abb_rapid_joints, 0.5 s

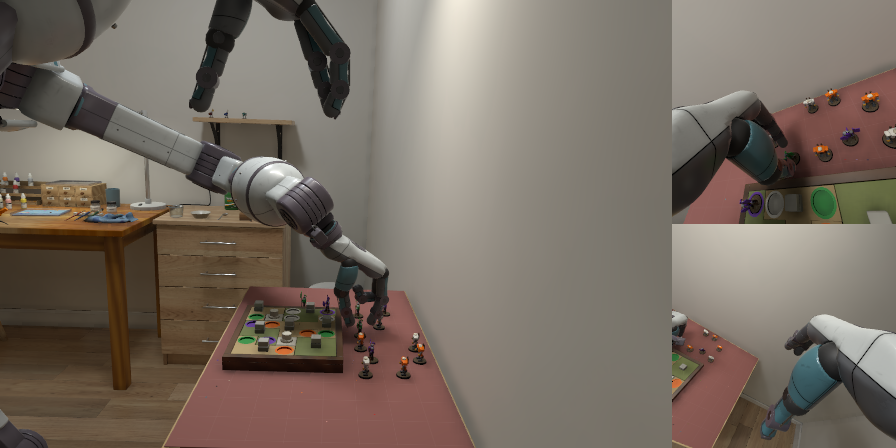R joints 83 43 -27 123 54 -114 45, 653 -234 1214, 0 0 -100, 100 0 0, 119, tips 21 -14 152, 30 130 154, 6 130 155. L joints 84 36 -77 96 29 -80 80, 794 118 822, -1 0 -100, -95 -30 1, 11, tips 22 -36 153, 23 -80 155, 9 -54 92. Torso joints 473. Base. Camera 726 -764 1181, 1 98 -19, 100 -1 3
T_ROB_R: MoveAbsJ [83.0,43.2,-26.8,123.1,53.9,-114.3,45.5], vmax, fine, tool0;
T_ROB_R: g_MoveTo 119.0;
T_ROB_R: Set_thumb [21.3,-13.6,151.9];
T_ROB_R: Set_index [30.0,129.6,153.6];
T_ROB_R: Set_middle [5.7,130.3,154.5];
T_ROB_L: MoveAbsJ [83.6,35.6,-76.9,96.4,29.4,-79.9,79.9], vmax, fine, tool0;
T_ROB_L: g_MoveTo 11.2;
T_ROB_L: Set_thumb [21.6,-35.8,153.3];
T_ROB_L: Set_index [23.4,-80.4,155.1];
T_ROB_L: Set_middle [9.0,-54.3,92.4];
Set_torso [472.8];
Set_base [0.0,0.0,0.0];

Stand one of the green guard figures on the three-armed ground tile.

T_ROB_R: MoveAbsJ [82.8,43.3,-26.8,123.1,53.9,-114.2,45.4], vmax, fine, tool0;
T_ROB_L: MoveAbsJ [83.7,35.5,-77.9,95.9,29.2,-79.0,80.7], vmax, fine, tool0;
T_ROB_L: g_MoveTo 7.5;
T_ROB_L: Set_thumb [21.6,-39.3,153.3];
T_ROB_L: Set_index [23.9,-75.9,155.1];
T_ROB_L: Set_middle [8.9,-54.3,92.5];
Set_base [-0.2,0.0,0.0];
